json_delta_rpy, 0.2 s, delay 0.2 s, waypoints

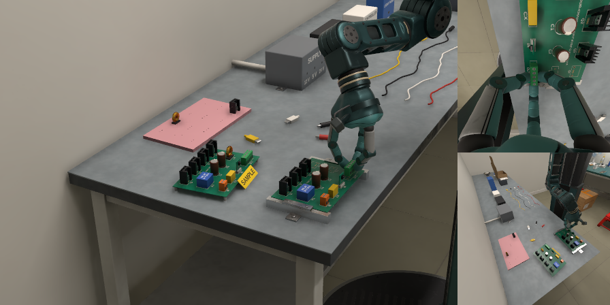R 149 215 49, 2 -1 -100, 70 -71 2, 12, tips 0 -14 153, 13 7 155, -12 7 153. Base. Camera -13 1522 763, 27 -84 -47, -96 -29 -4

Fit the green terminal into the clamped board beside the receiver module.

{"arm": {"position": {"x": -1.9, "y": -0.6, "z": -2.0}, "rotation": {"roll": 0.3, "pitch": 0.0, "yaw": 0.3}, "grip": 0.00, "thumb": {"thumb_x": 0.0, "thumb_y": 4.4, "thumb_z": -1.7}, "index": {"index_x": -7.4, "index_y": -3.7, "index_z": -3.2}, "middle": {"middle_x": 5.0, "middle_y": -2.4, "middle_z": -2.1}}, "base": {"forward": -0.1, "left": 0.0, "turn_left": -0.1}}
